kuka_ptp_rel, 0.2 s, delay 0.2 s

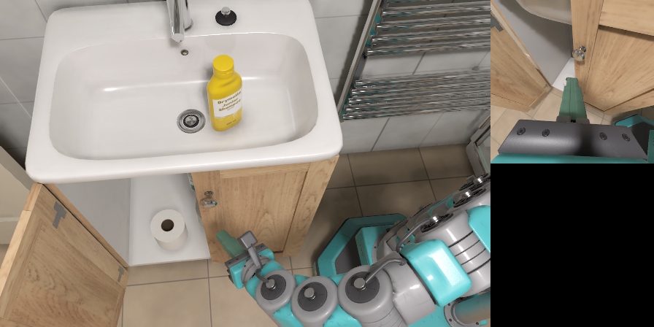R joints -25 2 -6 26 -43 24 -69, 527 -15 583, 39 -69 -61, -91 -40 -13, 0. Torso joints 145. Camera 517 259 1420, -5 -46 -89, -99 10 1

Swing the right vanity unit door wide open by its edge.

PTP_REL {A1 2.28, A2 2.53, A3 -1.44, A4 -0.85, A5 2.04, A6 0.00, A7 7.23}
GRIP(1.3)
